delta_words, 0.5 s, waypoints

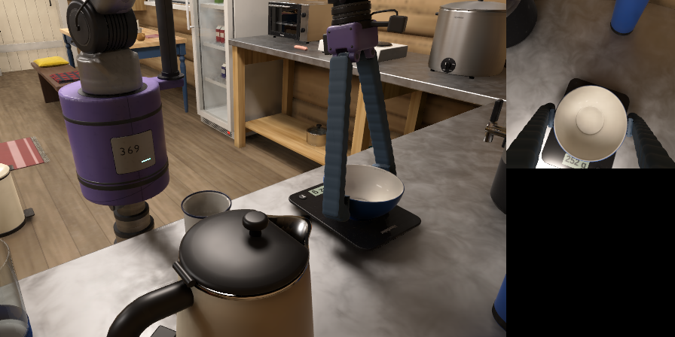R 211 372 630, 15 98 -14, -69 0 -73, 160. Camera 436, 0 45 89, 100 0 0

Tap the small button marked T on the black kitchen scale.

R up 1 tipaway 0 open 30
